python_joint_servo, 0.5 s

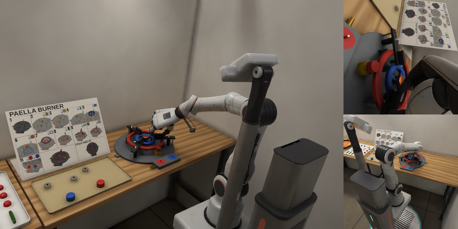R joints 7 -13 126 39 43 -134, 574 33 88, 53 -21 -82, 35 94 -2, 23, tips 21 35 177, 21 97 178, 10 62 94, -13 57 84, -30 57 76. Torso joints 301. Base. Camera -480 796 760, 72 -57 -39, -58 -81 12
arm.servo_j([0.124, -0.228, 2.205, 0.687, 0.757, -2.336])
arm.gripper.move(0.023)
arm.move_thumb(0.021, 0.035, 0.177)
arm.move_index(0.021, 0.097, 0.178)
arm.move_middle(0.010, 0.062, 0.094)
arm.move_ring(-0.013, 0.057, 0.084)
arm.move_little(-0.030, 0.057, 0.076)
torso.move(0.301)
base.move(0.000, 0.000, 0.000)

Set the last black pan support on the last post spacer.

arm.servo_j([0.124, -0.228, 2.203, 0.684, 0.757, -2.332])
arm.gripper.move(0.035)
arm.move_thumb(0.021, 0.027, 0.177)
arm.move_index(0.021, 0.105, 0.178)
arm.move_middle(0.010, 0.062, 0.099)
arm.move_ring(-0.013, 0.057, 0.088)
arm.move_little(-0.030, 0.056, 0.081)
